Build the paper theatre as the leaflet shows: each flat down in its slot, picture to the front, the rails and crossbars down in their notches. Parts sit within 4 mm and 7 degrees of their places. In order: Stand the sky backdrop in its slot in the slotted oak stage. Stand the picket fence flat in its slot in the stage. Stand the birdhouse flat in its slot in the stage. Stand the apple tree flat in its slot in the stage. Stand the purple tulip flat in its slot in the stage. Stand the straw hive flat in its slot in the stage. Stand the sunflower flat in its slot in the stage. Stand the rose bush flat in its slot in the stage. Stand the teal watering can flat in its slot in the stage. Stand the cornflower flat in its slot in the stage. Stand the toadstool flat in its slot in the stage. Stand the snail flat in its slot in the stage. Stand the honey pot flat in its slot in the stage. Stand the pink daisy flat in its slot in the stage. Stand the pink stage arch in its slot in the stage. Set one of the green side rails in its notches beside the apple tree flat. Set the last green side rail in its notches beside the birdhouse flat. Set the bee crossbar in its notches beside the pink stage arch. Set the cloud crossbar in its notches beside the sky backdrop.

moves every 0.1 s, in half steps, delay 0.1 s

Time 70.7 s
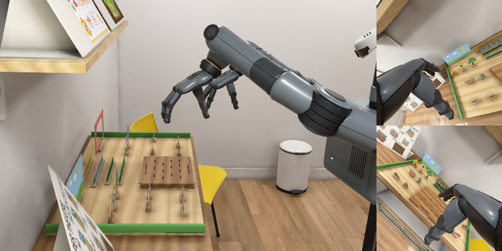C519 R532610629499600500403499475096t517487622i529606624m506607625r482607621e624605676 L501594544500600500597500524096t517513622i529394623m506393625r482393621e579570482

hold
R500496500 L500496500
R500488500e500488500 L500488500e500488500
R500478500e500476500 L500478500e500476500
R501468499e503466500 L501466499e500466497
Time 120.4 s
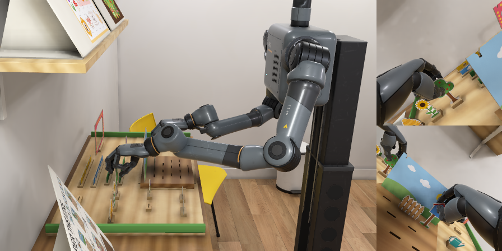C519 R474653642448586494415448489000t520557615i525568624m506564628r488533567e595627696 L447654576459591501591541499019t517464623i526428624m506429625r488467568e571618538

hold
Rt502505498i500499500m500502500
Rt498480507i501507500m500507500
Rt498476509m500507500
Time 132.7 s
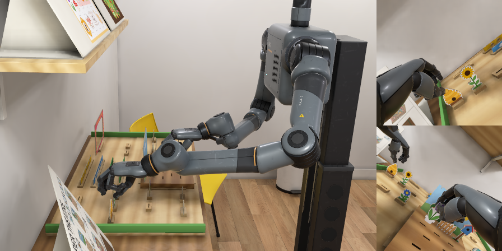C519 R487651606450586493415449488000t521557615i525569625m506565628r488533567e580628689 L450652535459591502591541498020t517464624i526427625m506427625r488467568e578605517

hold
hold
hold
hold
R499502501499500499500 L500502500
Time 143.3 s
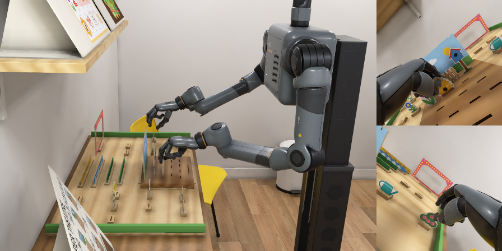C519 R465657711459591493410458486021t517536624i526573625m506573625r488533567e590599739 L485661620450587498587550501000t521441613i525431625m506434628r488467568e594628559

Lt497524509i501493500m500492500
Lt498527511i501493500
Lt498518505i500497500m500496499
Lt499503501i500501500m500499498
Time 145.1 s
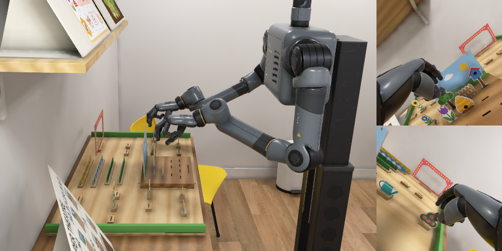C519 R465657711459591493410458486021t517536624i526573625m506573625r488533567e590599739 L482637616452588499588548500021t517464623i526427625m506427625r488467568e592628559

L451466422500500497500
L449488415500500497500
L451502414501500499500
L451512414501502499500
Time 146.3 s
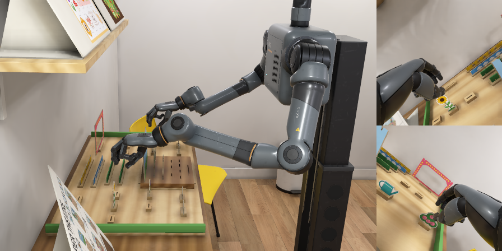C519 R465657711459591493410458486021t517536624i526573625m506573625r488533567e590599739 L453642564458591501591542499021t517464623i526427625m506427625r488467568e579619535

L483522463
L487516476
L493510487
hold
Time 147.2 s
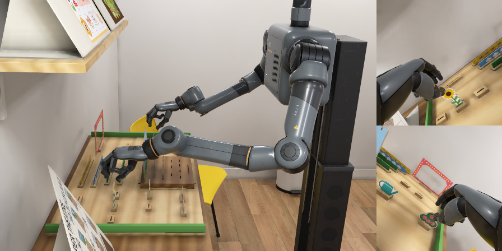C519 R465657711459591493410458486021t517536624i526573625m506573625r488533567e590599739 L448648555459591501591541499021t517464623i526427625m506427625r488467568e577617533

L504524501
L503524500
L500526500
L500524500
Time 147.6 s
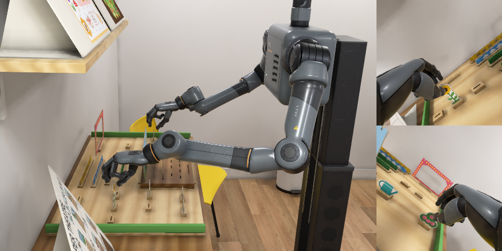C519 R465657711459591493410458486021t517536624i526573625m506573625r488533567e590599739 L449653556460591501591540498021t517464623i526427625m506427625r488467568e577618534

L500522500
L500518500
L500510500
hold
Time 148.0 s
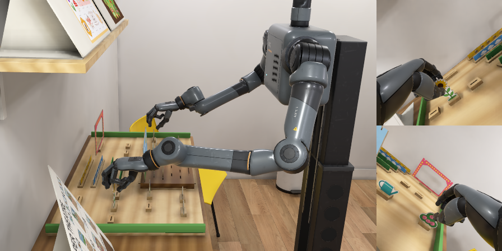C519 R465657711459591493410458486021t517536624i526573625m506573625r488533567e590599739 L449658556460591501591540498021t517464623i526427625m506427625r488467568e577619537

hold
Lt504479492i499505501m500506501
Lt505474489i499509499
Li499511498m500506501
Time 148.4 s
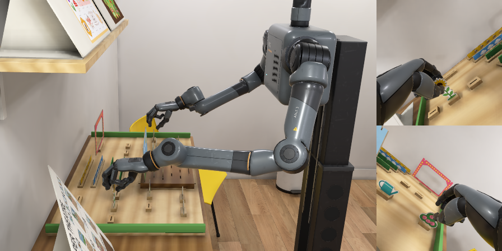C519 R465657711459591493410458486021t517536624i526573625m506573625r488533567e590599739 L449658556460591501591540498007t519453620i526429625m506430626r488467568e577620537

Lt503487492i499511497m500507500
Lt504482487i499512497m500507500
Lt505478482m500508499
Lt505478482m500509498
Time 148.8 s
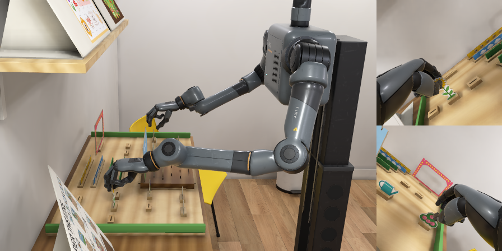C519 R465657711459591493410458486021t517536624i526573625m506573625r488533567e590599739 L449658556460592501592540498000t521444616i525432625m506435627r488467568e578620537

hold
Lt504481484m500510497
Lt504482485i499513496
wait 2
L503496500500500506500
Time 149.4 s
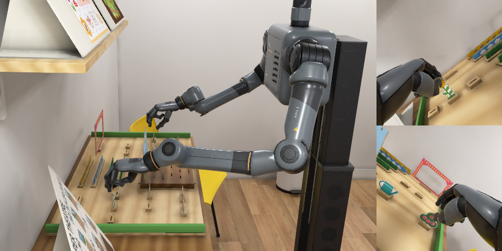C519 R465657711459591493410458486021t517536624i526573625m506573625r488533567e590599739 L449658555460591501591540498000t521443614i525432625m506435628r488467568e578620537

L507492501500500511500
L507474501500500508500
L508456503
L520438511
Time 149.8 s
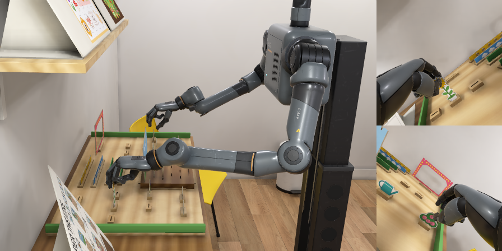C519 R465657711459591493410458487021t517536624i526573625m506573625r488533567e590599739 L450654556455589501589545498000t521442613i525431625m506435628r488467568e580621538

L535430524500500500500
L554438540e540498489
L568450551499500501500e549504501
L573464559e554510517
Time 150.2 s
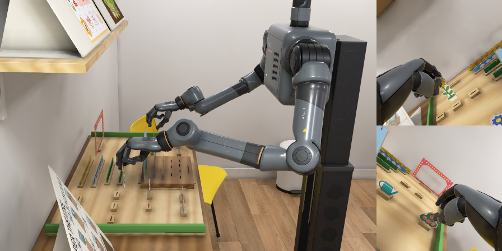C519 R465657711459591493410458487021t517536624i526573625m506573625r488533567e590599739 L459640562454589501589546498000t522442613i525431625m506435628r488467568e586620534

L575472567501500501500e554514526
L571482571e552514533
L569488575e549514538
L566494578500500500500e548512545
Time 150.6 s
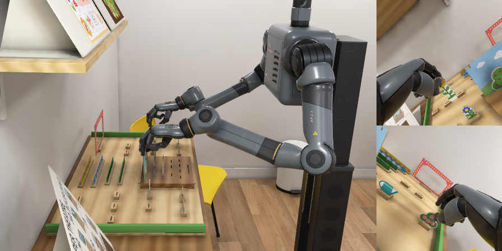C519 R465657711459591493410458486021t517536624i526573625m506573625r488533567e590599739 L475635576453588501588547499000t522442613i525431625m506435628r488467568e598622539

L562500582e545510548
L556506585500500500500e540508551
L552512589501500501500e534508554
L541518592e525508554
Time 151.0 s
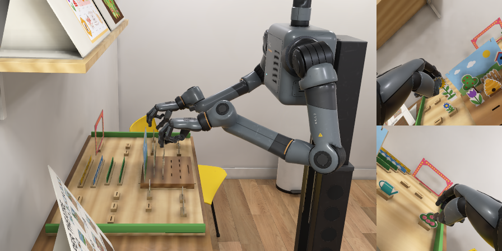C519 R465657711459591493410458486021t517536624i526573625m506573625r488533567e590599739 L488635594453588501588547499000t522442613i525431625m506435628r488467568e607624550

L532522595e513508555
L520526596e489508540
L506530596501500501500e453512510
L489532590e419512493
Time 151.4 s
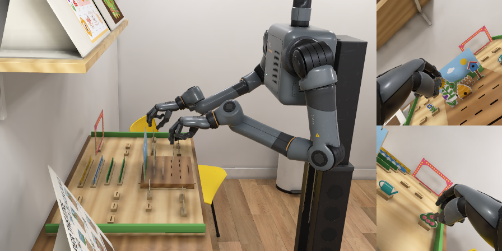C519 R465657711459591493410458487021t517536624i526573625m506573625r488533567e590599739 L494640615452588501588548500000t522442613i525431625m506435628r488467568e610626561

L477534579e404510491
L472530565e404504494
L470524552e414498498
L475516537e429494497
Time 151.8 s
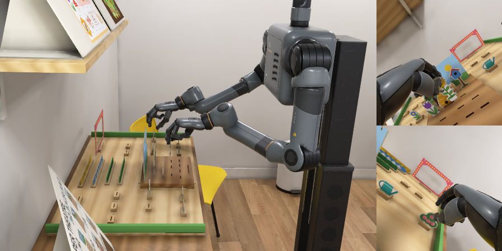C519 R465657711459591493410458487021t517536624i526573625m506573625r488533567e590599739 L490646631452588501588548500000t522442613i525431625m506435628r488467568e591628560

L482510524500500500500e448494496
L490504510e470496496
hold
hold
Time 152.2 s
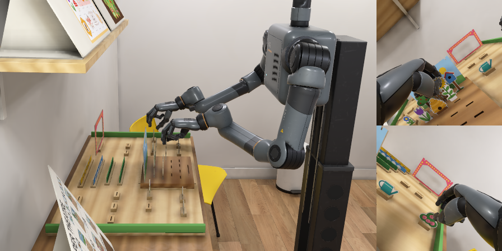C519 R465657711459591493410458487021t517536624i526573625m506573625r488533567e590599739 L486648636452587501587548500000t522442613i525431625m506435628r488467568e579627560

hold
L500502500
R500504500 L499506501499502499500
R499508499 L496508501
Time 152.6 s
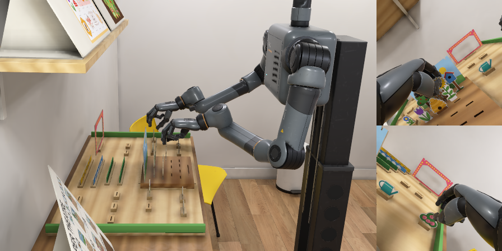C519 R465657711459591493410458486021t517536624i526573625m506573625r488533567e590599739 L486649636452588501588548500000t522442613i525431625m506435628r488467568e579627560

R499510499 L496510501499500499500
R500510500 L496510501
R500512500 L496510501497500500500
R500512500 L494508500
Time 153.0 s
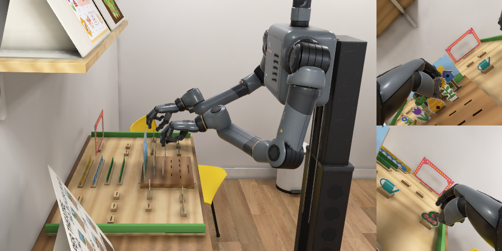C519 R465659711459591493410458486021t517536624i526573625m506573625r488533567e590601738 L485651636452588500588548499000t522442613i525431625m506435628r488467568e579627560

R501510499 L494508500
R500510500 L494508500
R500512500 L496508499
R500512500 L496506499
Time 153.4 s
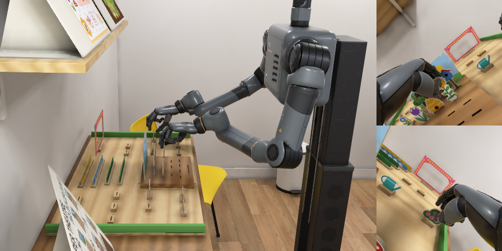C519 R465661711459591493410458487021t517536624i526573625m506573625r488533567e590602737 L484653636452588499588548498000t522442613i525431625m506435628r488467568e578627561

R500510500 L496506499
R500510500 L497504500
R500512500 L499504499
R500512500 L500504500
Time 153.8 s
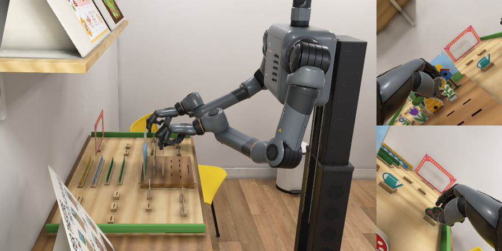C519 R465664711459591493410458486021t517536624i526573625m506573625r488533567e590604735 L483654636452588499588548498000t522442613i525431625m506435628r488467568e577627561

R501510499 L500506500
R501506499 L503508500
L503508500
R500500500 L501508499
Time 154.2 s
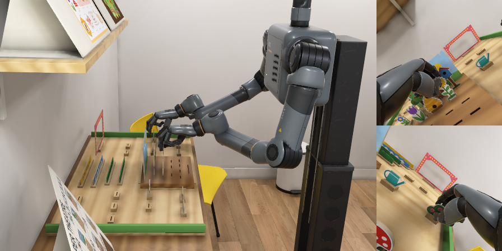C519 R465666711459591493410458486021t517536624i526573625m506573625r488533567e590606734 L484655636452588499588548498000t522442613i525431625m506435628r488467568e577627561

L500508500
L500506500
hold
hold
Lt497515507i501494500m500494500
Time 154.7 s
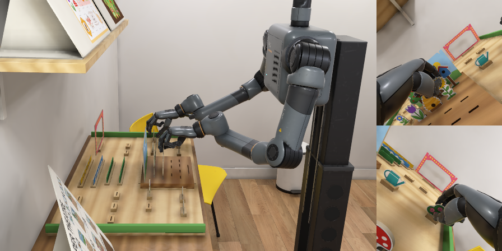C519 R465666711459591493410458487021t517536624i526573625m506573625r488533567e590606734 L484657636452588499588548498000t522442613i526431625m506434628r488467568e578627561

Lt495524509i501493500m500492500
Lt495527510i501493500
Li500497500m500496499
Lt500503502i500501500m500499498
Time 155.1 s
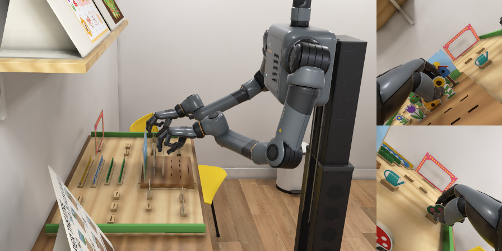C519 R465666711459591493410458487021t517536624i526573625m506573625r488533567e590606734 L484657636452588499588548498023t517465622i526424625m506427628r488467568e578627561

Lt500497500i500503500
Lm500500498
Lt500498500
hold
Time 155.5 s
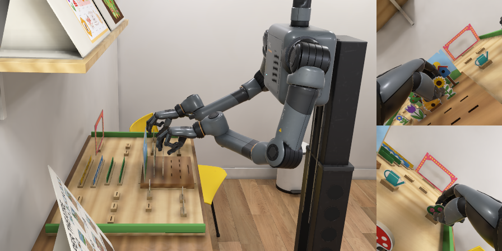C519 R465666711459591493410458487021t517536624i526573625m506573625r488533567e590606734 L483657636452588499588548498021t517464623i526427625m506427625r488467568e578627561

hold
Rt504521492i499495501m500494502
Rt505525489i499490498m500494501
Rt504521489i499488497m500494501
Rt504518488i499488497m500492500
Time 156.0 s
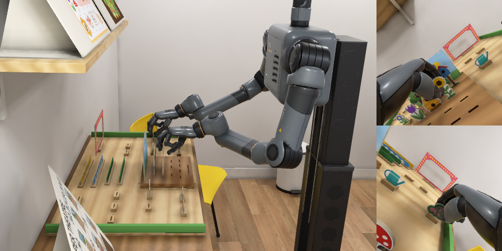C519 R465666711459591493410458487000t520551618i525566625m506568626r488533567e590606734 L484657636452588499588548498021t517464623i526427625m506427625r488467568e578627561

Rt505523483i499489497m500492499
Rt505523482m500491498
Rm500490497
R494496497t504521484i499488496
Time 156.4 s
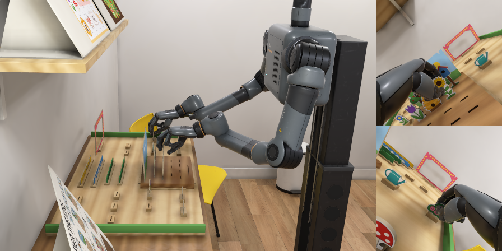C519 R465666711459591493410459487000t521555615i525567625m506564627r488533567e590606734 L484657636452588499588548498021t517464623i526427625m506427625r488467568e578627561

hold
Rt503520485
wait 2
R496494496500500506500 L499480499
R499490499500500511500 L499456496501500499500
R499472499499500510500 L501438482
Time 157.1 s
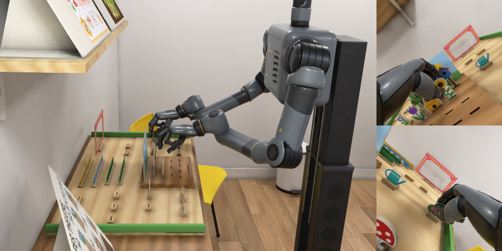C519 R465666711457590493411456487000t521555615i525567624m506564627r488533567e591607732 L484654636452588499588548498021t517464623i526427625m506427625r488467568e578627561

R500446494 L503432463500500497500e503496477
R511434477 L504444439500500497500e509494458
R523436455 L503462418500500497500
R531448432 L503482407500500497500
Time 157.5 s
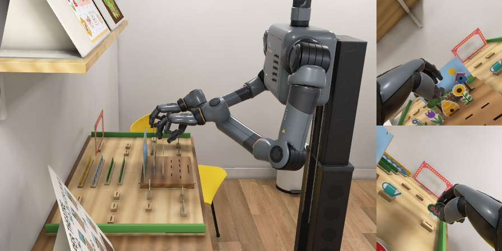C519 R467655708454588493413453487000t520556615i525567624m506564628r488533567e594605734 L484641626454589500589546499021t517464623i526427625m506427625r488467568e579626556

R537462415 L499494402500500497500
R541478408 L496506402501500496500e530476431
R541486405 L492514404e528472432
R538494405500500503500 L487524408e527472442
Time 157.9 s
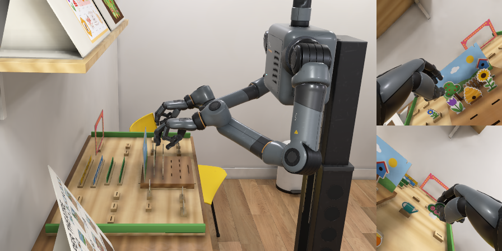C519 R475648690454588493412453487000t520556615i525567624m506564628r488533567e599605733 L484641605457590501590543498021t517464623i526427625m506427625r488467568e586623541

R538498405 L483532412500500497500e523474449
R537502404e516534453 L479540419e514476460
R537504404 L475540429501498499500
R534506404 L475538441500498497500
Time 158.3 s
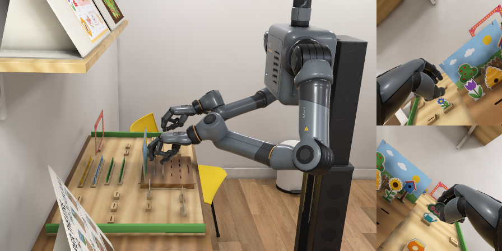C519 R483648669453588493413452487000t520556615i525567624m506564628r488533567e604613723 L479648587458591501591542498021t517464623i526427625m506427625r488467568e591617529

R531510404 L477532455
R530512402e507530439 L483524466
R527514402499498501500e504526439 L490516476
R524514402e501524436 L496508487
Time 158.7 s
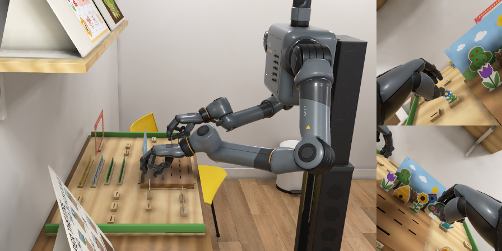C519 R490650648452588493413452487000t520556614i525567624m506564628r488533567e606620709 L475655578459591501591541499021t517464623i526427625m506427625r488467568e591615527

R520516401e496522434 L499502496501500499500
R514518404e489520435
R509520410e482516445
R507518422e466512469
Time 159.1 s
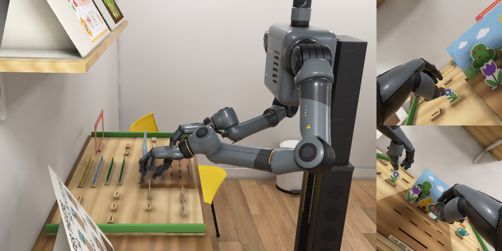C519 R494654627452587493413452487000t520557614i525567624m506564628r488533567e606625695 L475655577460591501591540499021t517464623i526427625m506427625r488467568e591614526

R506514438e452510494
R504510456e453508504
R503508472e470504499
R501504484
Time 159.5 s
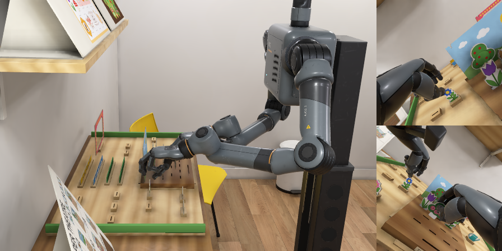C519 R494656614452587493414451487000t520557614i525567624m506565628r488533567e597628691 L474655577460591501591540499021t517464623i526427625m506427625r488467568e591615526

hold
hold
hold
R500500500
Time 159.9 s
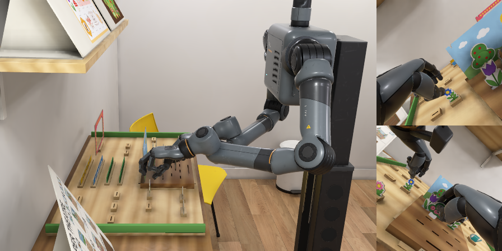C519 R495657613452588493413452487000t520557614i525567624m506565628r488533567e595628690 L475655577460591501591540499021t517464623i526427625m506427625r488467568e591614526

R499504499501502501500e493500501
R497508497504504504500e483502503
R496510499506504503500e480502503
R496510499506504503500e482502501
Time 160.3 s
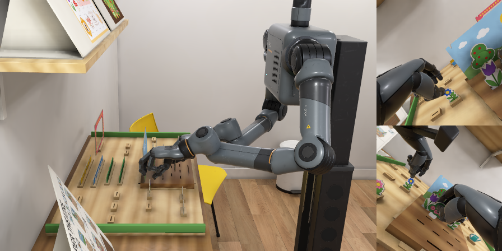C519 R494658613451587495414450488000t520557614i525567624m506565628r488533567e593628690 L475655577460591501591540499021t517464623i526427625m506427625r488467568e591614526

R493510499e483500500
R494510500e489500500
R494508500
R494510500
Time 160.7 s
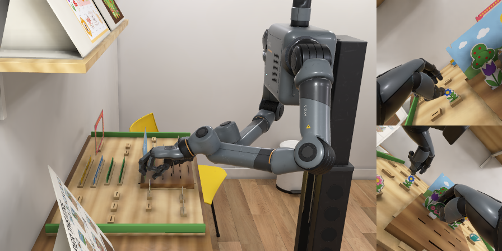C519 R493660612450586497414450488000t520557614i525567624m506565628r488533567e590628690 L474655577460591501591540499021t517464623i526427625m506427625r488467568e591614526

R494508500
R496506499
R497506500
R497504500
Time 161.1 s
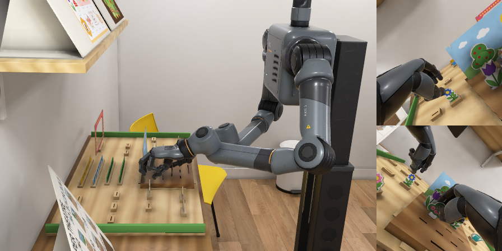C519 R492662612450586497414450488000t520557614i525567624m506565628r488533567e589628690 L474655577460591501591540499021t517464623i526427625m506427625r488467568e591614526

R497504500
R500506500
R501506501
R501508501
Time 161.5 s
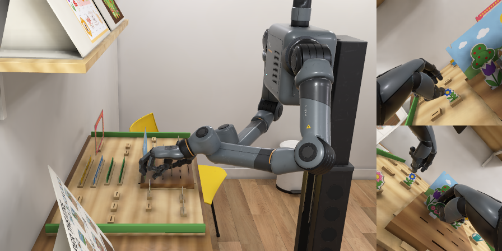C519 R492663612450586497414450488000t520557614i525568624m506565628r488533567e589628690 L475655577460591501591540499021t517464623i526427625m506427625r488467568e591614526

R500510500
R501510499
R501508499
hold
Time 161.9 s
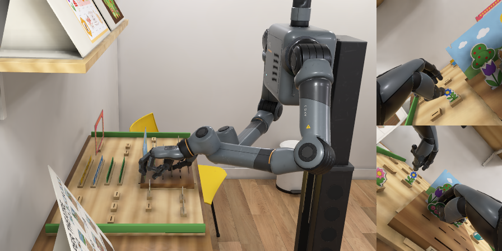C519 R492665612450586498414450488000t520557614i525568624m506565628r488533567e589628690 L474655577460591501591540499021t517464623i526427625m506427625r488467568e591614526

hold
Rt503510494i500495499m500497499
Rt499481507i501507500m500507500
Rt499476509
